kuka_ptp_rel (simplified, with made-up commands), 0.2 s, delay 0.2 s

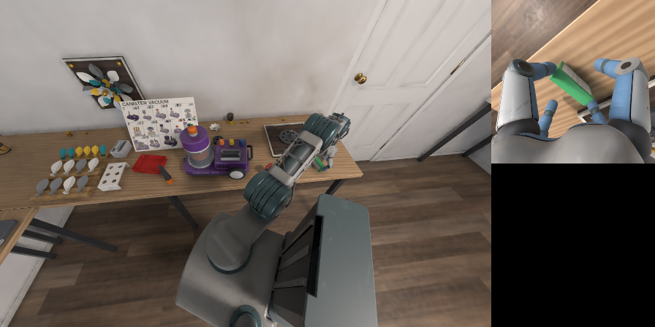R joints 115 -2 60 62 1 57 -63, -218 -613 45, -1 0 -100, 62 -79 0, 85, tips 0 -52 158, 61 0 157, 0 52 159, -60 0 158. Torso joints 580. Base. Head -69 52. Camera -33 93 785, 22 -57 -79, -93 -36 0

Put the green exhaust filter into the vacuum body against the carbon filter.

PTP_REL {A1 -0.64, A2 -0.12, A3 -4.33, A4 4.79, A5 0.00, A6 -0.46, A7 0.76}
GRIP(70.2)
